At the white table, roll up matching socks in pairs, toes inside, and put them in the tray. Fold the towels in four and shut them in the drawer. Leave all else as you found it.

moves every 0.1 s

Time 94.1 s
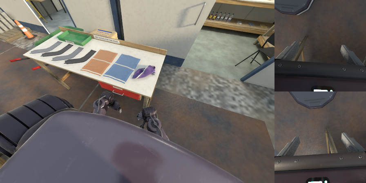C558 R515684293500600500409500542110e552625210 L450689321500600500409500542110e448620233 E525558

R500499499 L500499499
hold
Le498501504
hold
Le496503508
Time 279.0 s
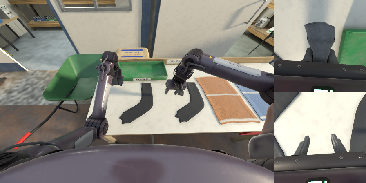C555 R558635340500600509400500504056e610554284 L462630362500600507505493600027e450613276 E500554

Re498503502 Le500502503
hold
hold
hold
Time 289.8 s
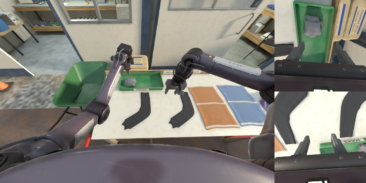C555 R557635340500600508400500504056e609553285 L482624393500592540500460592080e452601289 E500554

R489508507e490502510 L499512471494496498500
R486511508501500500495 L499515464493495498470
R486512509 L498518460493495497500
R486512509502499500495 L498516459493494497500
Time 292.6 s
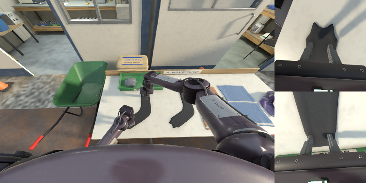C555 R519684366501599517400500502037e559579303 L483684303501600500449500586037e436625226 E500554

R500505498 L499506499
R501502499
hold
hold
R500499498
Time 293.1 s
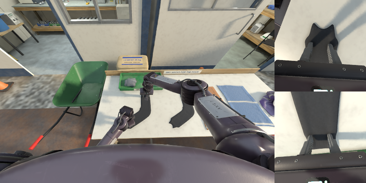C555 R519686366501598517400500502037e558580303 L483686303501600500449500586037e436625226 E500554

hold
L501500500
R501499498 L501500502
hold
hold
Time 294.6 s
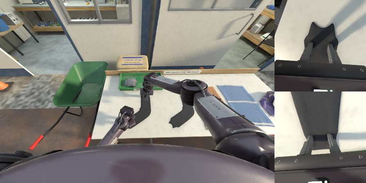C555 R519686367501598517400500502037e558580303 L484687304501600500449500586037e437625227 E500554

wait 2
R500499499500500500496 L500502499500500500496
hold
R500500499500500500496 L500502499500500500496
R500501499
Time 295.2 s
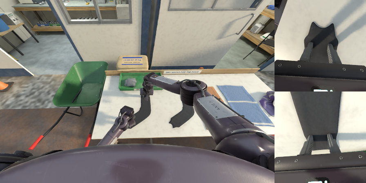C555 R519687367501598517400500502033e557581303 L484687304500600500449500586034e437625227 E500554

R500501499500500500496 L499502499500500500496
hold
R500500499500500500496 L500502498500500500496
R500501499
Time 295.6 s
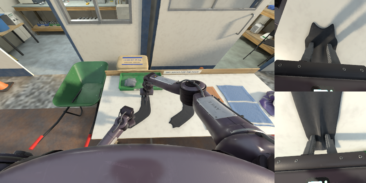C555 R519687367501599517400500502026e557581303 L484687304500600500449500586033e437625227 E500554

R500501499501500500496 L499503499500500500505
L499503499500500500505
R501501499500500500496 L499502499499500500505
L500502498499500501505
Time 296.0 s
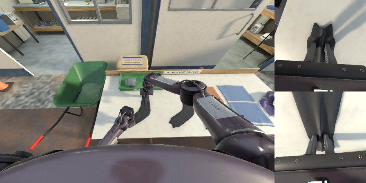C555 R519687367501598518400500502018e557581303 L484687304501600500449500586023e437625227 E500554

R500502499500500500496 L500503499500500501505
L500503499500500500505
R501501498500500500496 L499502498500500500505
L499502498500500500505
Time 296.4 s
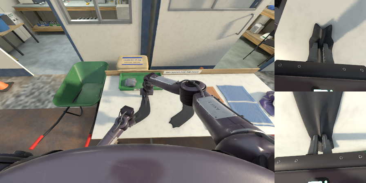C555 R519687367501598518400500502010e557581303 L484687305500600500449500586013e437626227 E500554

R500502499500500500497 L499503498500500500505
L500503498500500500505
R501502498500500500497 L500502498499500500505
L499502499499500500505
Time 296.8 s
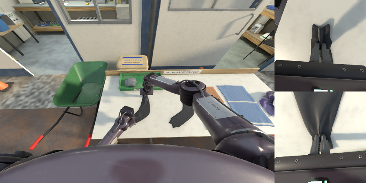C555 R519687367500598518400500502004e557581303 L484687304500600500449500586005e437626227 E500554

R501501498 L499503499500500500505
hold
R501502499 L499502499
R501502499500500500505
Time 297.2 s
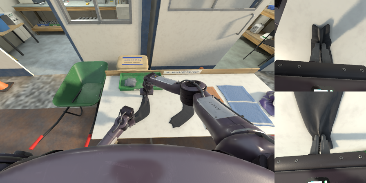C555 R519687367500598517400500502004e557581303 L484687304500600500449500586004e437625227 E500554

hold
hold
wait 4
R500499498 L499499499
R500495498 L499495499
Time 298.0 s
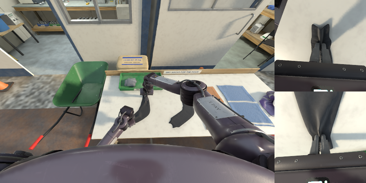C555 R519687367500598517400500502004e557581303 L483687304500600500449500586004e437625227 E500554

R498488499 L498488499
R498480499 L497482498
R496475498 L496477498500499500500
R495472498 L495473499
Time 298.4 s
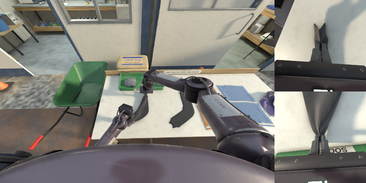C555 R517678366500598518400500502004e561577304 L482678304500600500448500586004e435625226 E500554

R494471499500501499500 L494471500
R493471499 L493471500
R492471499 L492472500500500501500
R492473499e499486503 L491473500
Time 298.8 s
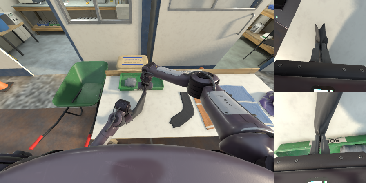C555 R514666366501598518400500503004e563572305 L479666304500600500448500586004e433625227 E500554

R492477498e497487504 L492476499e496499508
R494480498 L494481499e494500509
R496486498 L496487499e495500509
R497491498 L497491499e497500507
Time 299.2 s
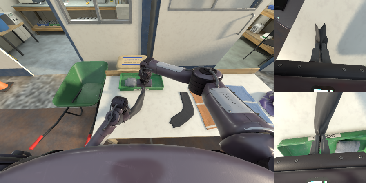C555 R512658366501598517400501503004e563567307 L476659304500600500448500586004e430625230 E500554

Le500500505
R500498499
L500500499500500500500
hold
hold
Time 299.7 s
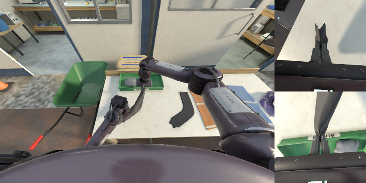C555 R511658366501598517400501503004e563567307 L476658304500600500448500586004e430625230 E500554

hold
B500498500
B500492500
L501499499 B500484500
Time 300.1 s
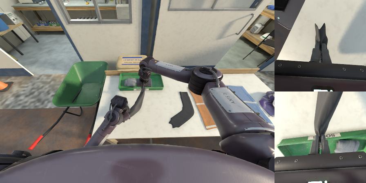C555 R512658366501598517400501503004e564567307 L477658304500600500448500586004e431625230 E500554

B500477500
B500470500
B500463500
B500457500
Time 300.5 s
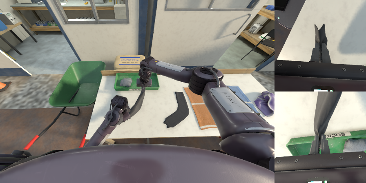C555 R512658366501598517400501503004e564567307 L477658304500600500448500586004e430625231 E500554

B500453500
B500448500
B500444500
B500440500
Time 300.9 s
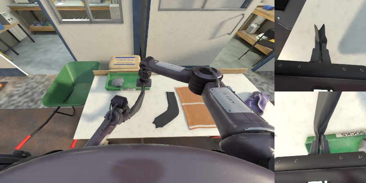C555 R512658366501598517400501503004e563567307 L476658304500600500448500586004e430625230 E500554

B500437500
B500435501
B500435500
B500435500
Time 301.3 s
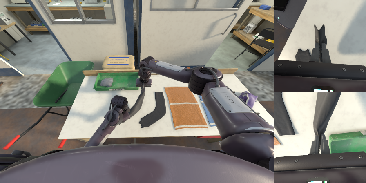C555 R511658366501598517400501503004e563567307 L476658304500600500448500586004e429625230 E500554

B500435500
B500436500
B500439500
B500442500
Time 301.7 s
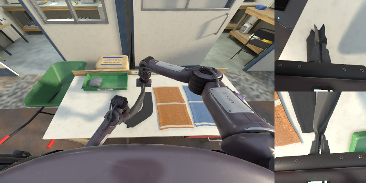C555 R511658366501598517400500503004e562567307 L476658304500600500448500586004e429625230 E500554

B500446500
B500450501
B500455501
B500460500
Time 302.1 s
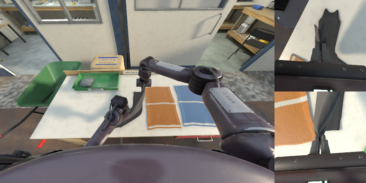C555 R511658366501598517400500503004e562567307 L476658304499600500448500586004e429625230 E500554

B500467500
B500474500
B500481500
B500488500
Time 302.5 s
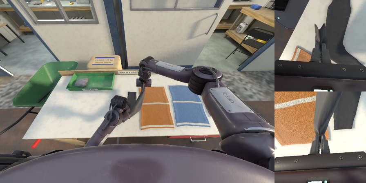C555 R511658366501598517400500503004e561567307 L475658304499600500448500586004e428625230 E500554

B500495500
hold
hold
hold
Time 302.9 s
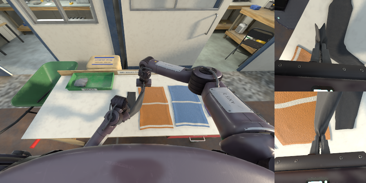C555 R511658366501598517400501503004e563567307 L476658304500600500448500586004e430625230 E500554

hold
hold
hold
hold
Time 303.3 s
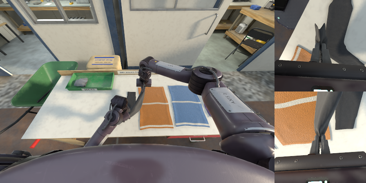C555 R511658366501598517400501503004e563567307 L476658304500600500448500586004e429625230 E500554

hold
hold
hold
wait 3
Re498505499
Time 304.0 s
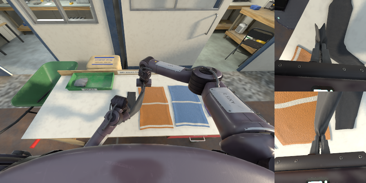C555 R511658366501598517400501503004e563567307 L476658304500600500448500586004e430625230 E500554

Re499514497
Re499520495
Re498522494
Re497521493
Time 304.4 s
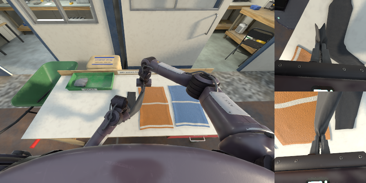C555 R511658366501598517400501503004e563574305 L476658304500600500448500586004e430625230 E500554

Re496520493
Re495519493
Re494519492
Re493518492
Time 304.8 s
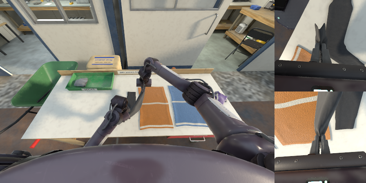C555 R511658366501598517400500503004e562583301 L476658304500600500448500586004e430625230 E500554

Re492518492
Re491517491
R500499499e490516491
Re490516491
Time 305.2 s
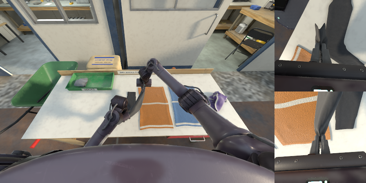C555 R511658366501599517400500503004e559591297 L476658304500600500448500586004e430625230 E500554

Re490516490
Re489515489
Re489514489
Re489514489
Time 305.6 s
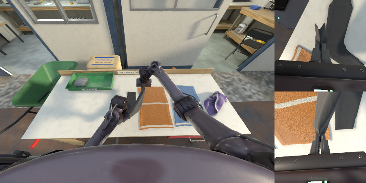C555 R511658366501599517400500503004e554598292 L476658304500600500448500586004e430625230 E500554

R500500499e492511490 L499500499
R498502499502500500500 L498502500
R495503499503500500500 L495505501
R493507500505500500500 L492508502
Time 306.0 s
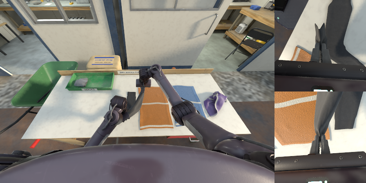C555 R510659366501598519400501503004e553602289 L475659305500600500448500586004e430625230 E500554

R490509501506500500500 L490510502
R490511501506500500500 L489511503
R489511501505500500500 L488512503501501500500
R489512501504500500500 L488514502
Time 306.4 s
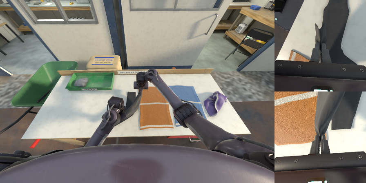C555 R506664367502596527400501503004e556604287 L470664306500600500449500586004e431625227 E500554

R488512500 L488514501
R489513500 L488513500
R489513499 L488514499
R489513499 L489514500
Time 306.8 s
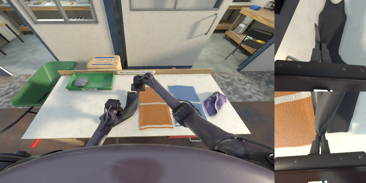C555 R501670368501596529400501503004e554603288 L465671307500600500449500586004e432625223 E500554

R488513499 L489513499
R488513499 L488513499
R489513499501500500500 L488513500
R488513499 L489513500
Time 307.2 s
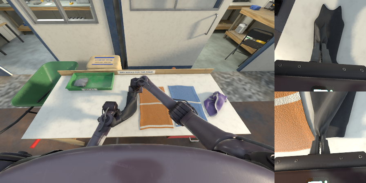C555 R495677368502596529400501503004e550602289 L459677307500600500449500586004e435624220 E500554

R488512500 L488513499
R487512500 L487513500
R488511499 L488512500
R488510499 L488510499
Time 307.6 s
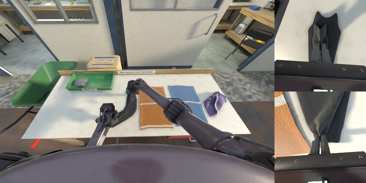C555 R490683369502596529400501503004e543600290 L454683308500600500449500586004e438624219 E500554

R490508499 L490508499
R493505498 L493505499
R497502498 L496503499
hold
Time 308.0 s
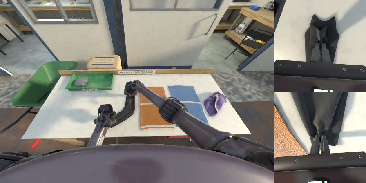C555 R486686369502596529400501503004e538598290 L450686308500600500449500586004e440624218 E500554

hold
hold
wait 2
L501499500
R502499499
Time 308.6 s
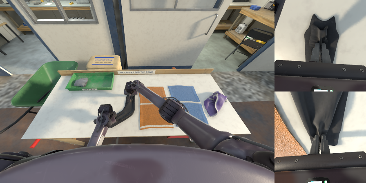C555 R486686369501596529400501503004e537598290 L450686308500600500449500586004e439624218 E500554

hold
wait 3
R501499499500500500490 L501500499500500500490
hold
Le500502507
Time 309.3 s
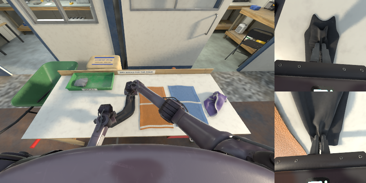C555 R486686369502596529400501503004e537598290 L450686308500600500449500586004e439624218 E500554

hold
Le499502509
hold
Le500502510
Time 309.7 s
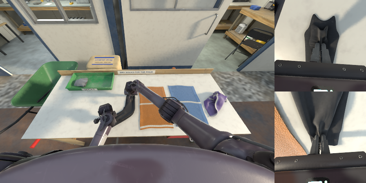C555 R486685369501596529400500503004e537598290 L451686308500600500449500586003e439625221 E500554

Re498495503
Re496490507
Re493486508
R501499498e491485508
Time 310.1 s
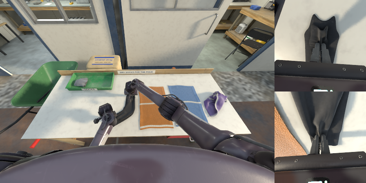C555 R486685369501596529400500503004e536595292 L450686308500600500449500586003e439625222 E500554

Re490485507
R500499498500500500540e489487504 L501499499500500500540
R498499498500500501540e488490502 L502500499500499500540
R497499498500499501540e489494500 L502500498500499500540
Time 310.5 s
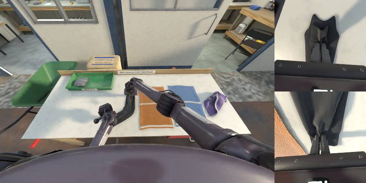C555 R486686369501596529400500503010e533590294 L451686308500600500449500586003e439625222 E500554

R498499498500499500540e493497499 L502500498500500500540
L501500499500500500540
L501500499500500500536
hold
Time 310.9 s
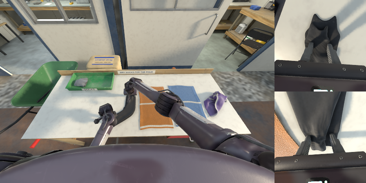C555 R485686369501596529400500502050e532589294 L451686308500600500449500586042e439625222 E500554

L501499499
R501497498 L501498499
R502493498 L501495499
R502488498 L501491499
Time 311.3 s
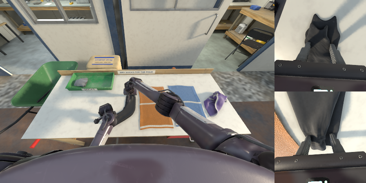C555 R485685369501596529400500502050e533590294 L451686308500600500449500586050e439625222 E500554

R504481498 L500485499500501500500
R506476497 L500481499500502500500e485500508
R511475494499501501500 L500481499501505500500e486499507
R516478491498501501500 L499485499501509500500e491499503
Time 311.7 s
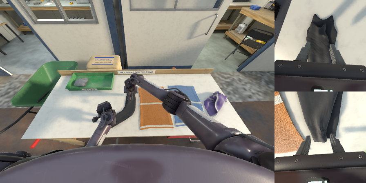C555 R487676368500596529400499503050e543590297 L451679308500600501452500588050e433625223 E500554

R522484489498500500500 L499491498501512500500
R526488487498500500500 L498495498501514500500
R528491486498500500500 L498497497501516499500
R529493486498500500500 L498498498502516499500
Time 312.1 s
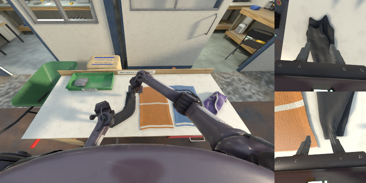C555 R497670363500596526400499503050e556593296 L450676307501600502472499596050e433624221 E500554

R529494486497500500500 L498499498502516500500
R529493486 L498499498502516500500
R528494486498500500500 L498499497502516500500
R528494486497500500500 L498499497502516500500
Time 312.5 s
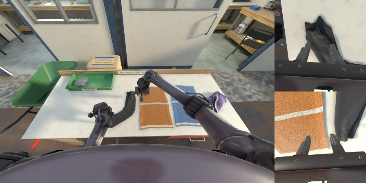C555 R510668357500597523400499503050e568596293 L448676306502600504496496600050e436624217 E500554

R528493486497501500500 L497498498501516499500
R529494486e523497496 L497498498501516499500
R528494486498500500500e526491498 L498499498502516500500
R528493486497500500500e523494495 L498499497502516500500
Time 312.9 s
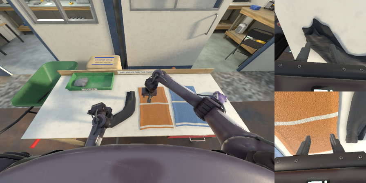C555 R522665351500598520400499504050e579594290 L447675306504600505521494598050e440623214 E500554

R528492486497500500500 L498499497502517500500
R528494485497500500500e522494492 L497499497502517499500
R528494486498500500500e525488494 L497499498502516499500
R528493487498500500500e526484495 L498499498502516500500
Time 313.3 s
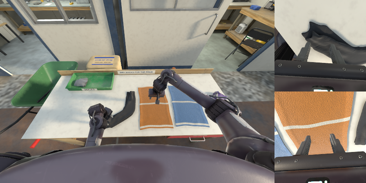C555 R534662345500599516400499504050e590592286 L446675305507600507545491589050e445622212 E500554

R528493487498500500500e525481495 L498499497502516500500
R528493486498500500500e525479494 L497499497501516500500
R528493486498500500500e524478494 L497499497501516499500
R528493486497500500500e523477493 L496499497502516499500
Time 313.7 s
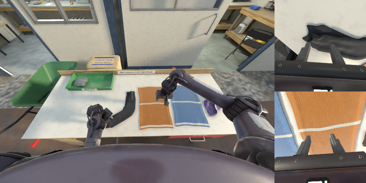C555 R547659340500599513400499504050e602583283 L445675305509599507566489575050e449622211 E500554

R527493486497500500500e521476492 L497499497502516500500
R526494486e519477491 L497499498502515500500
R523494488498501500500e516480491 L497499498501513499500e504501503
R519495490e512484493 L498499498501511499500
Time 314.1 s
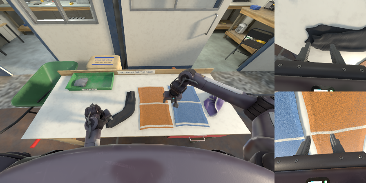C555 R559657334500599510400499504050e611573278 L444674304512599507581487558050e453621211 E500554

R512496493499500500500e507489496 L498499499501507500500
R507498495e504492498
R503498497e500498500
Re499500501
